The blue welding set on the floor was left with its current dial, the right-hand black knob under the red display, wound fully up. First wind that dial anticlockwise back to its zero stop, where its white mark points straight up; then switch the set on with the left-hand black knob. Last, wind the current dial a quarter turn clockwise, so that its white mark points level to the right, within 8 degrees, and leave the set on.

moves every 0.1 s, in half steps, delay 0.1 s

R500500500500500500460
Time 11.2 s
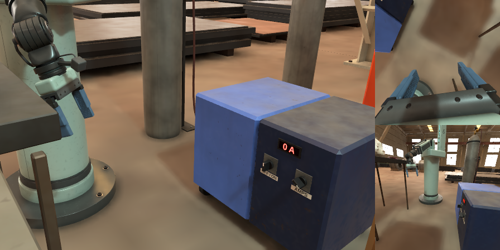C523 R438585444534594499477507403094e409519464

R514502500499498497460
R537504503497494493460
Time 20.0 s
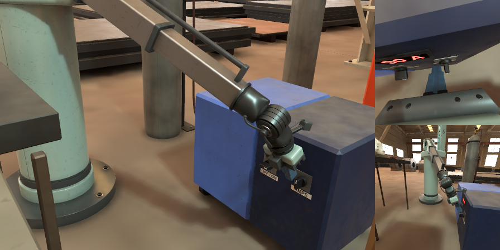C523 R580631463540587531561500421000e537569456

R512500486
R514500483
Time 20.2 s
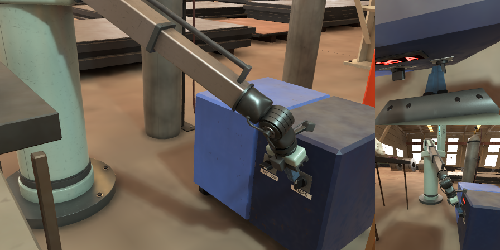C523 R580631462539587531562501421000e538569455

R514504483
R512510486
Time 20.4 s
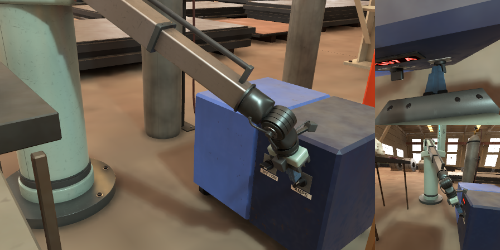C523 R581630461539587531562501421000e540569453

R508514491
R506514495
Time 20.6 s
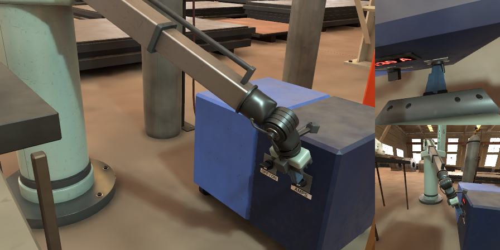C523 R582631459539587531562501421000e540570452

hold
hold
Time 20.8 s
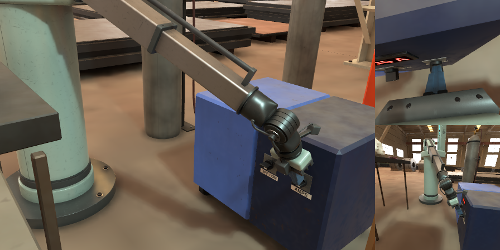C523 R583631459539587531562501421000e541570452

R502500494498502499540
R497488491498502499540
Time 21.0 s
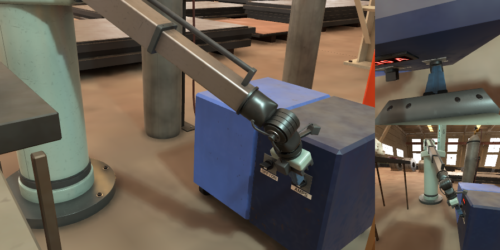C523 R583631459539586531562501421000e541570452

R483470489499500497540
R468458483501500496540
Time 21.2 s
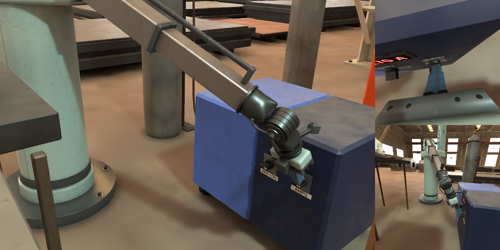C523 R582629458540586531561500421000e540569451

R452462475502500489540
R438474470504500483540
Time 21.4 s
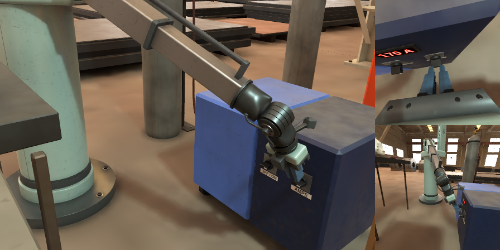C523 R578625455542585531561499421017e536565450

R435482468505500482540
R438484470507498483540
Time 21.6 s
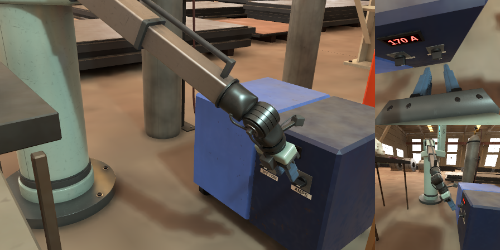C523 R571622452548582532561496421035e527564446

R454488479503498488540
R473494486503500492540
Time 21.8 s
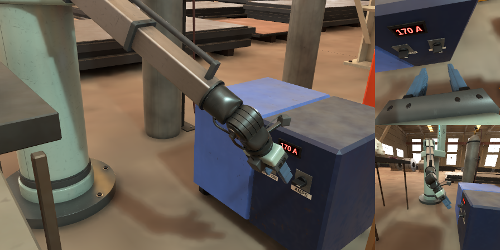C523 R564621449552578535561494421053e518564443

R487498494502500497536
hold
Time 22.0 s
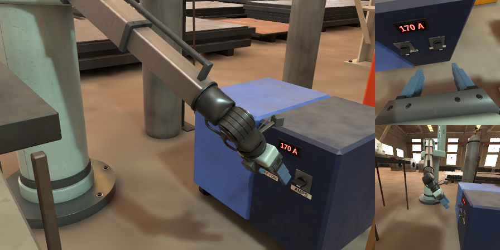C523 R562620448554576535561493421071e514564441

hold
hold
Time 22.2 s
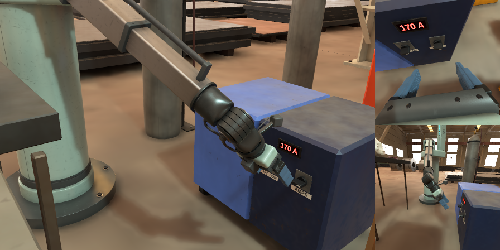C523 R562620448554576535561493421089e513565441

R500500500
hold
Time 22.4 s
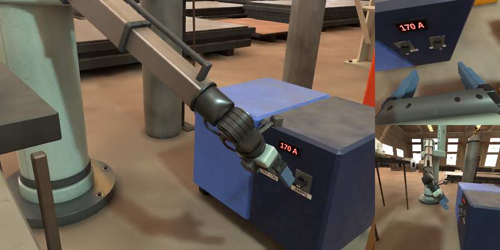C523 R562620448554576535561493421093e513565441

hold
hold
